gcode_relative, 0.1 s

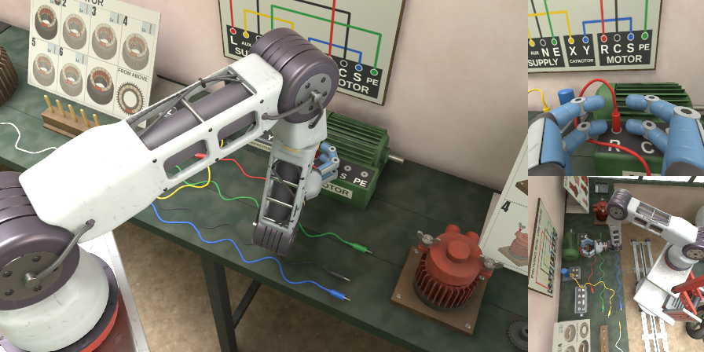R 766 251 109, 72 69 0, 69 -72 -1, 26, tips 18 -22 131, 18 20 130, -18 21 130, -18 -20 130. Base. Camera 344 -444 965, 25 60 -76, 91 -41 -2

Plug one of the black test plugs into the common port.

G91 G1 X-6.6 Y-8.6 Z1.0 A-2.0 B0.3 C1.1 S27.7
M100 (thumb) 0.0 1.1 -0.5
M100 (index) 0.0 -1.4 -0.4
M100 (middle) 0.0 -1.0 -0.6
M100 (ring) 0.0 1.1 -0.7
